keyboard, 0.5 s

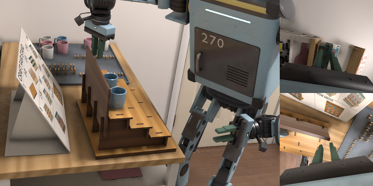R -96 518 1273, -3 100 2, -74 -3 67, 22. L 344 666 1036, -90 -1 -43, 1 -100 1, 24. Base. Camera 724, 5 46 89, 99 -12 0

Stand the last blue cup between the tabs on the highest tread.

R> a42 f22 w110 q9 j1
